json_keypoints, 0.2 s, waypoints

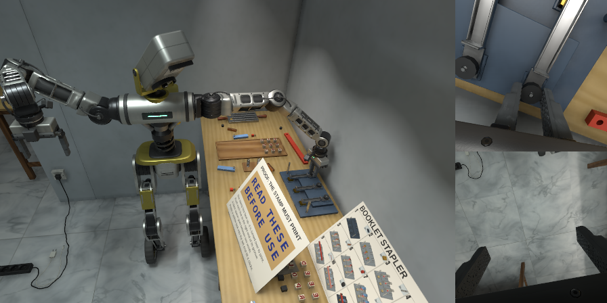R 317 -341 421, 0 0 -100, 0 100 0, 110. L 139 733 54, 0 0 -100, -98 -20 0, 25. Base. Camera 1096 109 1009, -77 14 -63, 15 99 4
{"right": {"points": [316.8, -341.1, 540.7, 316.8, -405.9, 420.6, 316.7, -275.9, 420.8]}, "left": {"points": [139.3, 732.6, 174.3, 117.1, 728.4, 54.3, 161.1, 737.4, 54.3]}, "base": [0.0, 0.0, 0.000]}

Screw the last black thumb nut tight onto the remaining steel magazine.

{"right": {"points": [316.8, -340.4, 541.0, 316.9, -405.3, 421.0, 316.8, -275.3, 421.1]}, "left": {"points": [138.3, 732.0, 172.3, 119.5, 737.1, 52.3, 157.1, 727.6, 52.3]}}
